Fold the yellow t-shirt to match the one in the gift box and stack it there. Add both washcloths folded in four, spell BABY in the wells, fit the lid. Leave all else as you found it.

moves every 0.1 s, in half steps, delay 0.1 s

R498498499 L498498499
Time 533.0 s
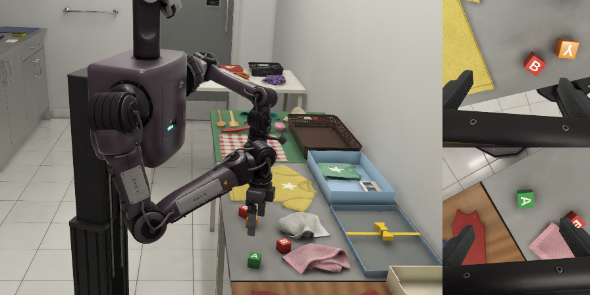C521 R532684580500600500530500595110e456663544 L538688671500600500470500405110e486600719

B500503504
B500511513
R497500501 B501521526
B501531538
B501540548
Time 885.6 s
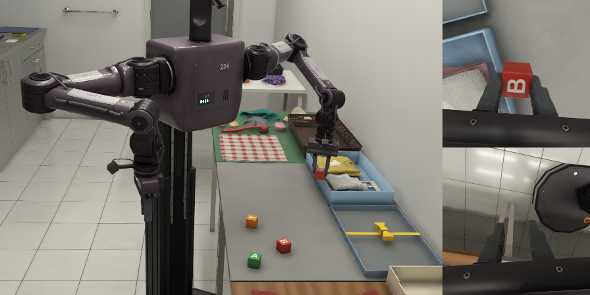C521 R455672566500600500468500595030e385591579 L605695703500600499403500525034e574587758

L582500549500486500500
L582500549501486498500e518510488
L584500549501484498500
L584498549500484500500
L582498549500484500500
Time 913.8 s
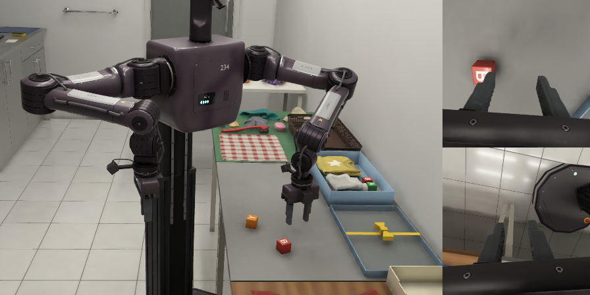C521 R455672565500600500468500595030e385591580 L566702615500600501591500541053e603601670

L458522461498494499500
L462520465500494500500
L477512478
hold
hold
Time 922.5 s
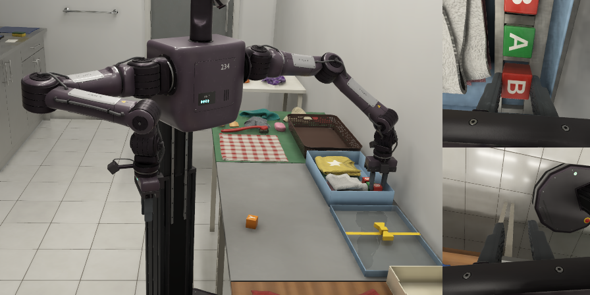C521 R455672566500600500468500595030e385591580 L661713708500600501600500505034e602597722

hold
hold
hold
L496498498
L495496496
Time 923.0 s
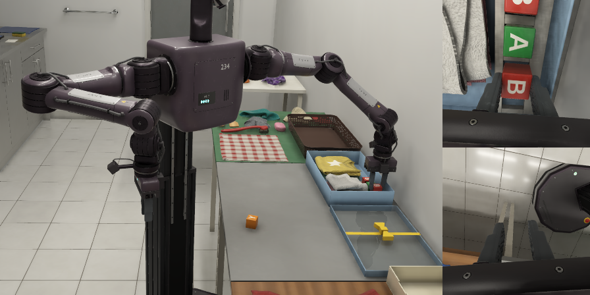C521 R455672566500600500468500595030e385591580 L661713708500600500600500505034e602597722

hold
hold
hold
L497500503
hold
L497502503
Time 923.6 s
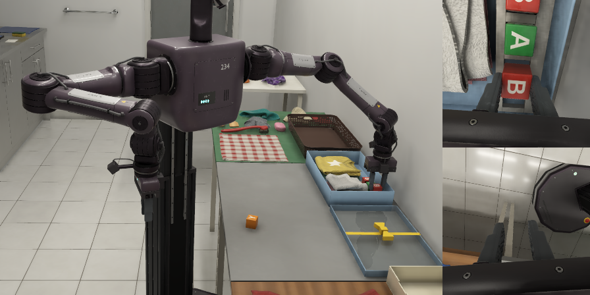C521 R455672566500600500468500595030e385591580 L661713707500600500600500505034e602597723

L497502501
L497504501
L497506501
L497506501
L497506501
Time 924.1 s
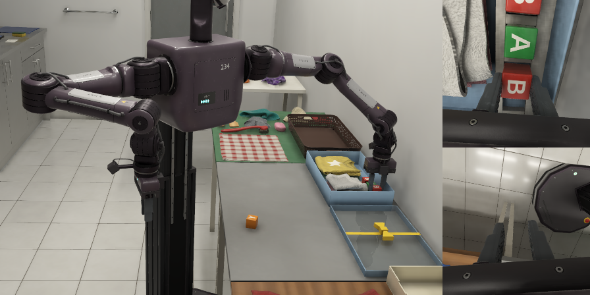C521 R455672566500600500468500595030e385591580 L661715708500600500600500505034e602598722

L497506501
L497506501
L497506501
L497508501
L498506499
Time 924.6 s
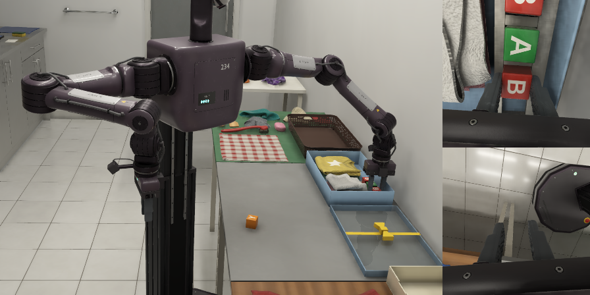C521 R455672566500600500468500595030e385591580 L661717708500600500600500505034e603599721

L498498499
hold
hold
hold
hold
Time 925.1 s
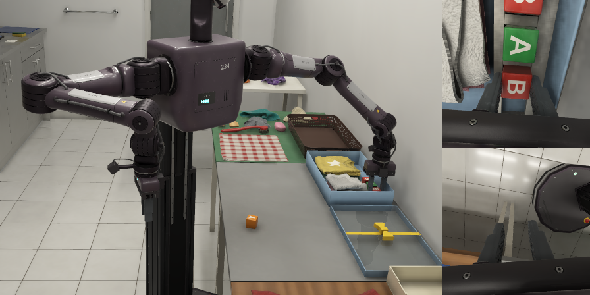C521 R455672566500600500468500595030e385591580 L661717708500600500600500505034e603599721

hold
L497498501498500499510
L497498501498500499506
hold
L498494499
L498478499
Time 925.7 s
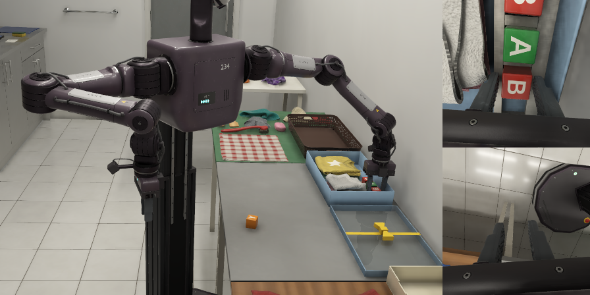C521 R455672566500600500468500595030e385591580 L661717708500600500600500505040e602599721

L497460501
L497452503
L497452501
L498452499
L498456499
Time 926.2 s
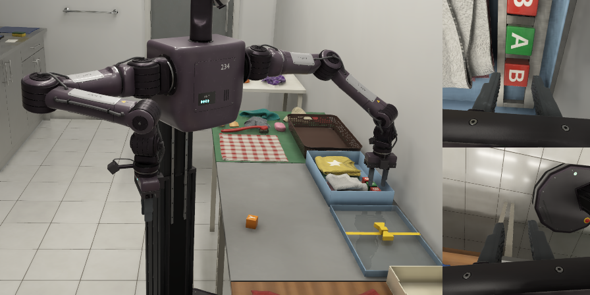C521 R455672566500600500468500595030e385591580 L661708708500600499600500505040e601595726

L497472501
hold
hold
hold
hold
L474488485501502498503
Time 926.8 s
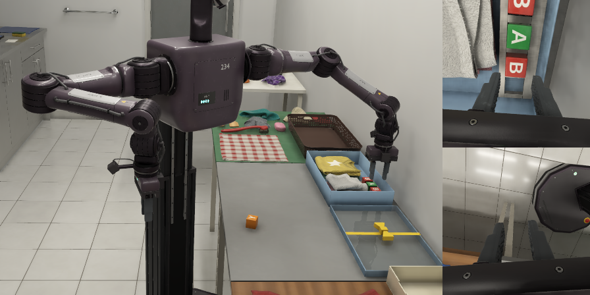C521 R455672566500600500468500595030e385591580 L661702708500600500600500505040e600593729

L452478470501502498504
L443472464500502500500
L441474465500502500505
L432486459500504500500
L421496455500506500500
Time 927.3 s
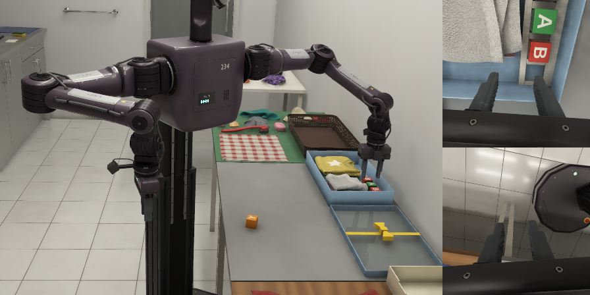C521 R455672566500600500468500595030e385591580 L650697701501600500600499503045e595592737

L414500452499508502500
L414502452499508502503
L414502452500508500500
L414500452500506500500
L414500452500506500500
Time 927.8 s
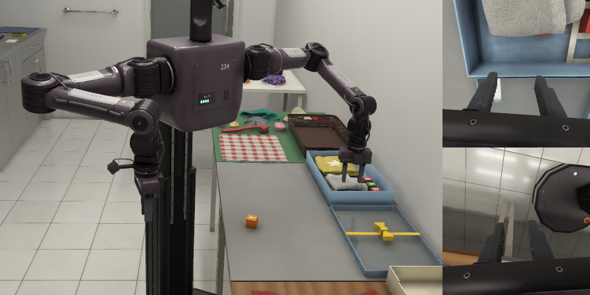C521 R455672566500600500468500595030e385591580 L627697688501600500600499496048e592592742

L414502452500508500500
L416502453499508502500
L416502453499508502503
L415504459500508500500
L416508463500508500500
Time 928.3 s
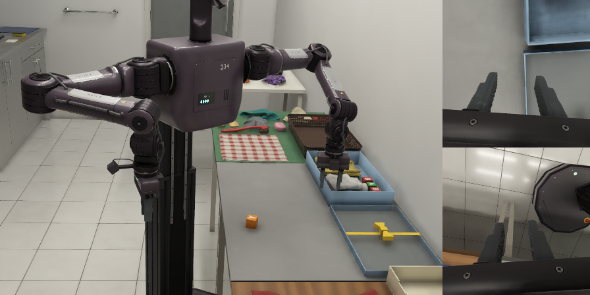C521 R455672566500600500468500595030e385591580 L602698673501600500599499489048e595592736

L417508466500506500500e529504456
L417508466500506500500e532502448
L420508463500508500500e533506436
L417510466499508502500e530510428
L417508466499508502500
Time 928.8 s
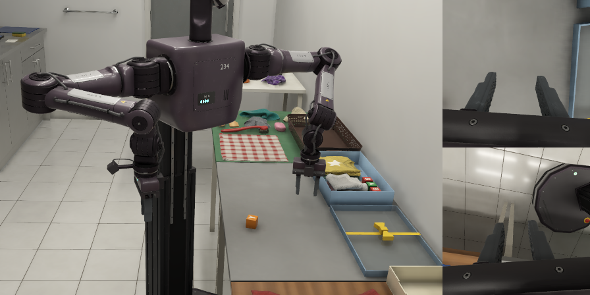C521 R455672566500600500468500595030e385590580 L582700664501600500598499483051e601594725

L419508465500508500503
L417508464500508500500
L417508466499508502500
L419510467500508500500
L419510467498506499504
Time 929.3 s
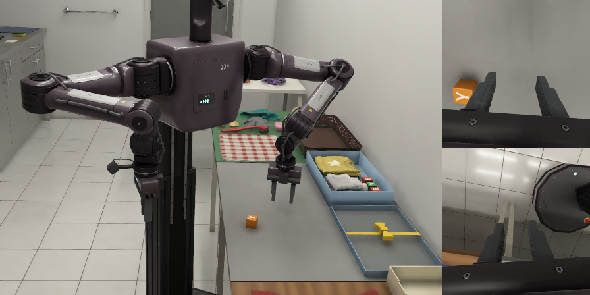C521 R455672566500600500468500595030e385591580 L559703654500600500597500475051e607600700

L426510470500506500500
L434512475e480528412
L439512479499502502500e475522423
L445512482497504501500e472526437
L468506489
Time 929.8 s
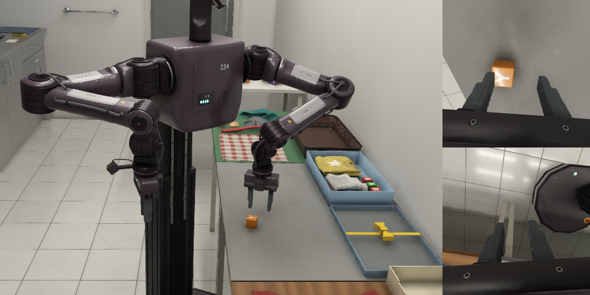C521 R454673565500600500468500595030e385591580 L539706646500600500596500471055e602608673

L489502500500500500500
hold
hold
hold
hold
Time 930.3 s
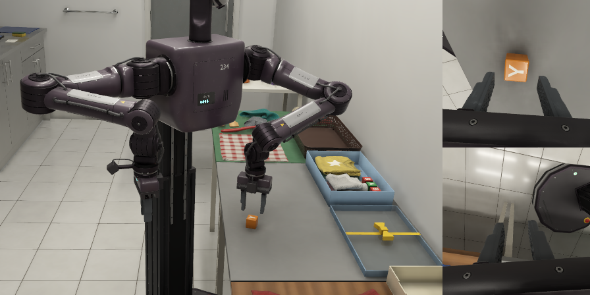C521 R455672566500600500468500595030e385591580 L535707644500600500595500470055e600611669

L501500503
L503500503
hold
hold
hold
L498518504500500500497
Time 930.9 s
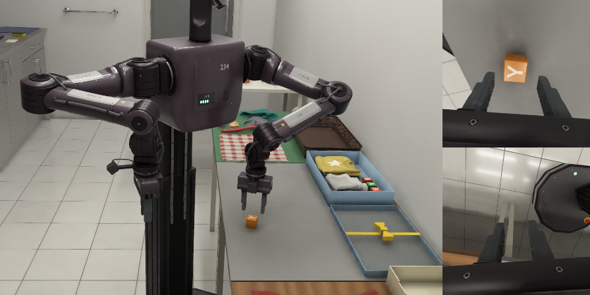C521 R455672566500600500468500595030e385591580 L536707645500600500595500470055e600611669

L498534504500500500496
L500536504
L501528503
L500526504
L501524503
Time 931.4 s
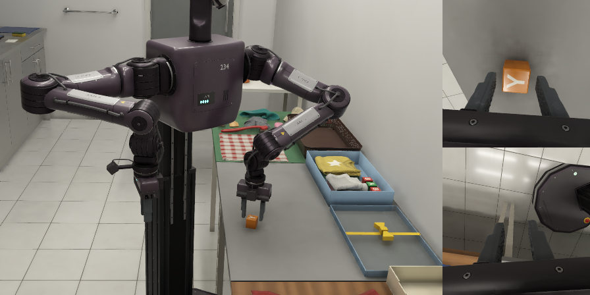C521 R455672566500600500468500595030e385591580 L535715645500600500595500470051e599615670

L499514502
hold
L499500502
hold
L501500503500500500495
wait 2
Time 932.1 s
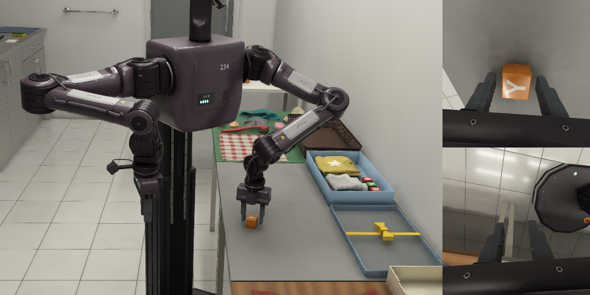C521 R454672566500600500468500595030e385591580 L535718645500600500595500470051e598616670

L499498502499500502495
hold
L501500503500500500495
L501500503
L499500502500500500495
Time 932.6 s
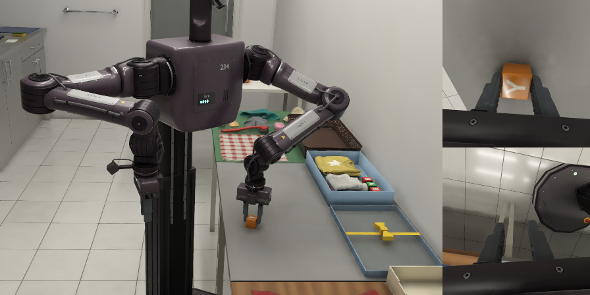C521 R455672566500600500468500595030e385591580 L535718645500600500595500470036e598616670

hold
L501498503498500499495
hold
L501500503500500500495
hold
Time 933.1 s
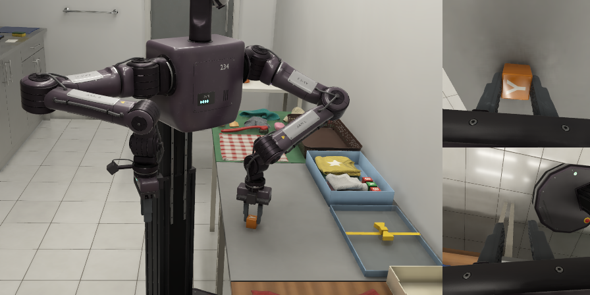C521 R454673566500600500468500595030e385591580 L535718645500600500595500470034e598616670

hold
L501472503500498500500
L507450505500494500500
L524458510498482499500
L539478516500470500500
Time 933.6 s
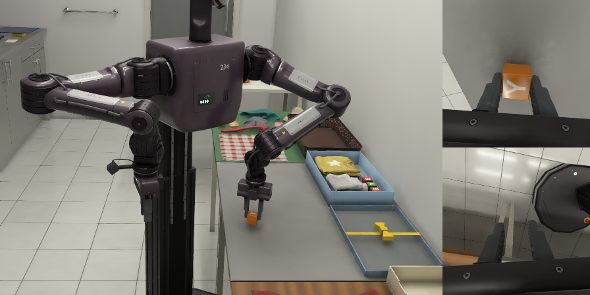C521 R454673565500600500468500595030e385591580 L537711645500600500596500473034e601612673

L546486519500462500500
L546488519500462500500
L544490518500464500500
L544490518500464500500
L544488518500462500500
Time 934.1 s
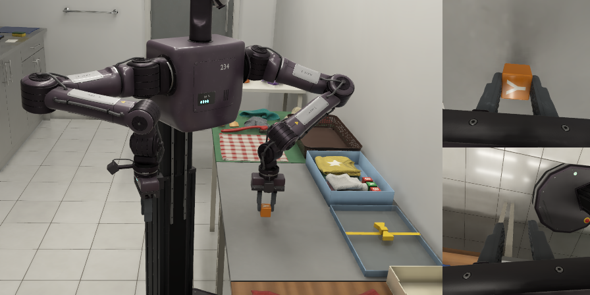C521 R455672566500600500468500595030e385591580 L548708649500600500600500504034e605608686

L544488518500462500500e508476555
L544488518498464499500e502476553
L544488518500464500500
L546488519500462500500
L546488519501462498500
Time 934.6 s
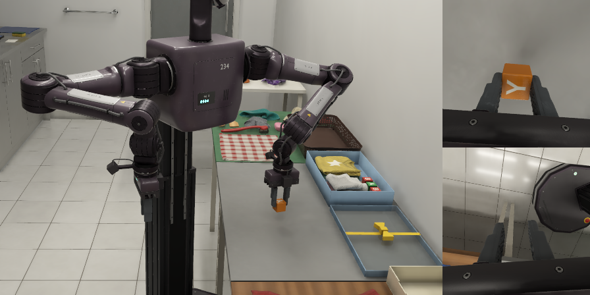C521 R455672566500600500468500595030e385590580 L560705654500600500592500539034e606602702

L541488521500464500500
L538490522500464500500
L538490522500464500500
L538490522501464498500
L538490522501464498500
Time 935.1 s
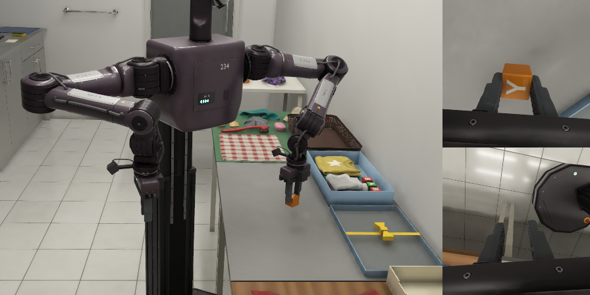C521 R455672566500600500468500595030e385590580 L572702659500600500573500568034e604598716

L537490521500464500500
L537490520500464500500
L539490520500464500500
L538490522500464500500
L538490524500464500500
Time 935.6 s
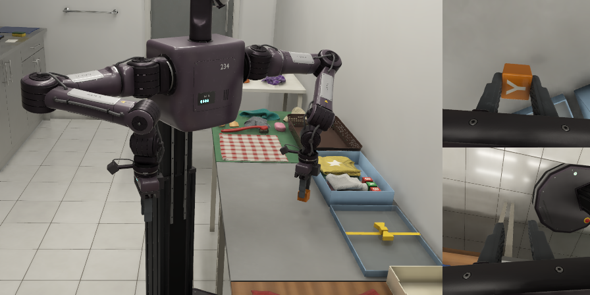C521 R455672566500600500468500595030e385590580 L583699664500600500545500589034e600595727

L538490522498464499500
L537490521500464500500
L537490521501464498500
L537490521501464498500
L538490522500464500500
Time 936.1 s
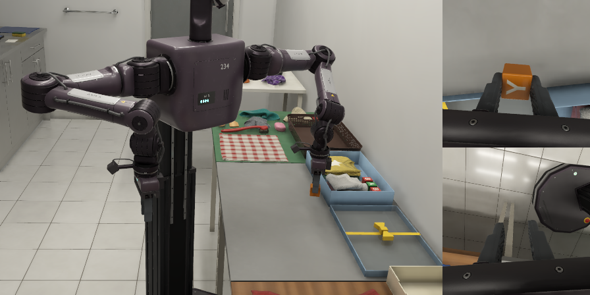C521 R455672566500600500468500595030e385590580 L593697670500600500512500599034e596593735

L535490521500466500500
L521494513500480500500
L507496505500494500500
L499498502
hold
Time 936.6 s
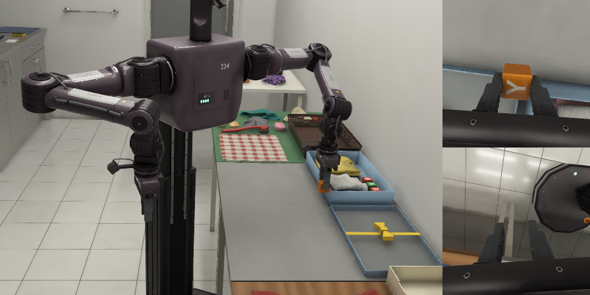C521 R455672566500600500468500595030e385590580 L600695674500600500489500599034e594592739

hold
hold
L497500501
L496500500
hold
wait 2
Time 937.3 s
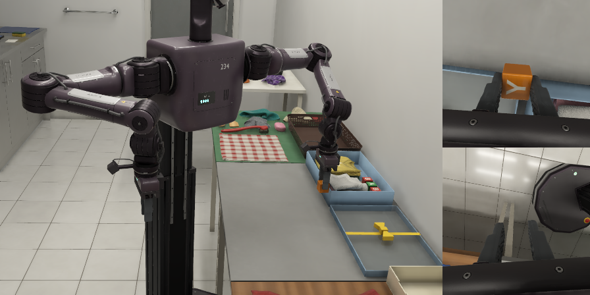C521 R455672566500600500468500595030e385590580 L600695674500600500489500599034e594592739

L520498510500484500500
L542498519500468500500
L550500525500464500500
L548500524500464500500
L549498522498462499500
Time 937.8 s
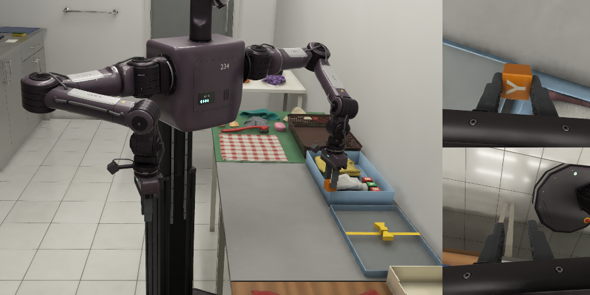C521 R455672566500600500468500595030e385590580 L609696678500600501467499595034e593591740

L547498522499462497500
L547500522501464498500
L547500522500464500500
L547500522500464500500
L547498522500464500500
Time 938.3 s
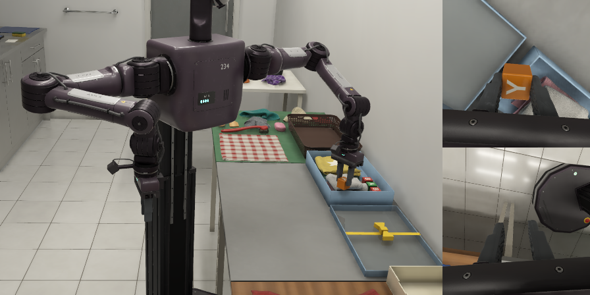C521 R455672566500600500468500595030e385590580 L622696683500600500437500577034e592591741

L547498522500464500500
L549498522501464498500
L547500522501464498500
L547500522500464500500
L547498522500464500500
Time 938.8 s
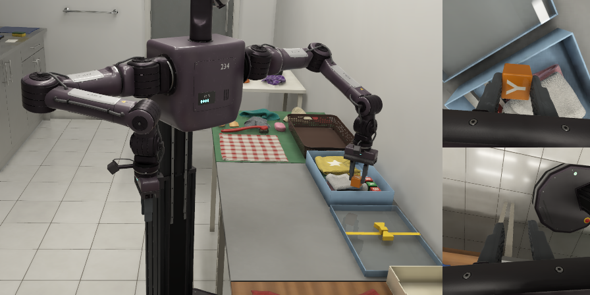C521 R455672566500600500468500595030e385590580 L636696689500600500414500551034e594591739

L547498522501464498500
L547498522501464498500
L547500522500464500500
L547508517500466500500
L549516512500468500500e524508458
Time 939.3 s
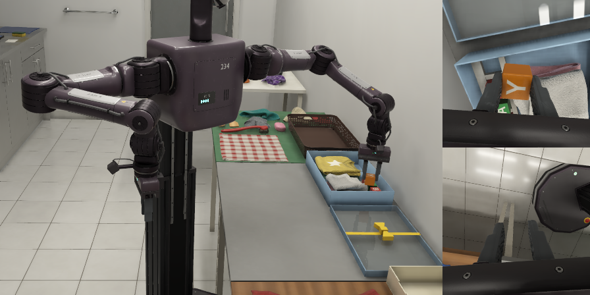C521 R455672566500600500468500595030e385590580 L650696695500600500402500519034e597593734

L553520509501468498500e527508450
L550520505499470497500
L528526505501482498500
L507530505
L497532501
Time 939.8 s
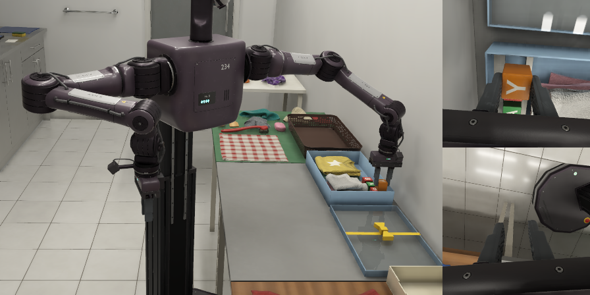C521 R455672566500600500468500595030e385591580 L661703696500600501400500495034e602596723

L496532500
L497532501
L498530499
L498518499
hold
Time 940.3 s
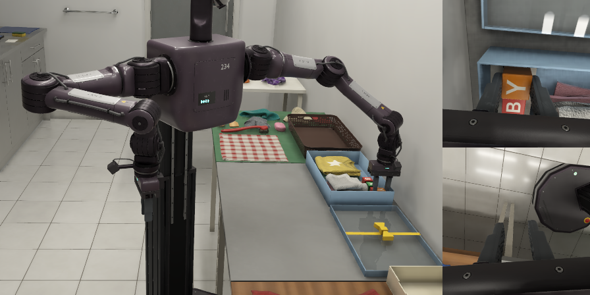C521 R455672566500600500468500595030e385591580 L661713696500600501400500495034e603600719

L497496501498500499500
hold
hold
L498500499
hold
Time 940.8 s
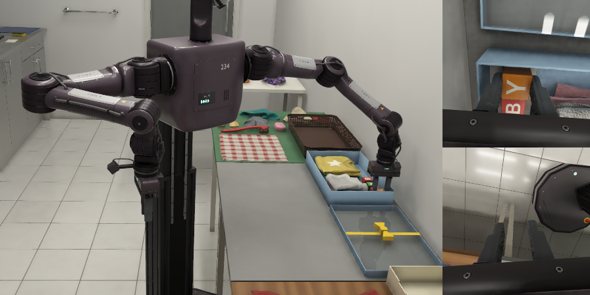C521 R455672566500600500468500595030e385591580 L661713696500600500400500495034e603600719

L498500499
L498502499497500501500
L498504499
L498506499500500500500
L497506501
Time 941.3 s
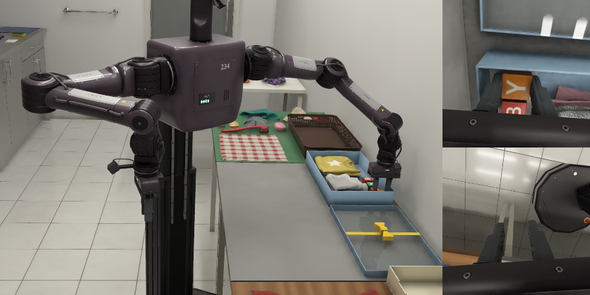C521 R455672566500600500468500595030e385591580 L661714696500600499400499496034e603601718

L497506501
L497506501
L497508501
L497508501
L497506501
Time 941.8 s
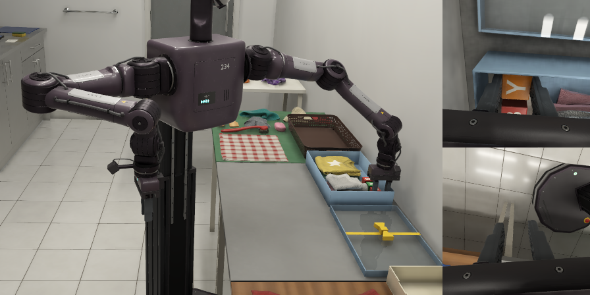C521 R455672566500600500468500595030e385591580 L661717696500600499400500496034e604603716

L497498501
hold
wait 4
L497498501500500500510
L497498501500500500506
L497498501501500498500
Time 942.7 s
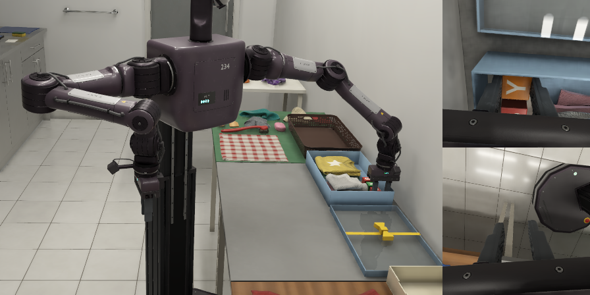C521 R455672566500600500468500595030e385591580 L661717696500600500400500495034e604603716

hold
L497494501
L498478499
L498460499
L497452501
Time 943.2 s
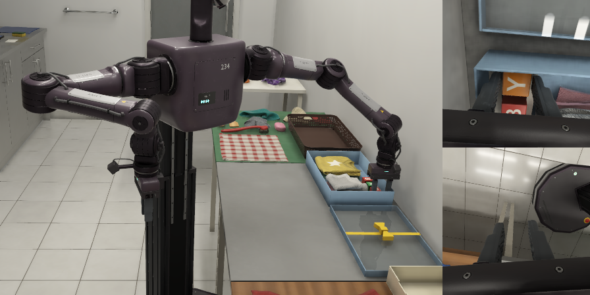C521 R455672566500600500468500595030e385591580 L661714696500600500400500495040e603601718

L497452501
L498452499
L498456499
L497472501
hold
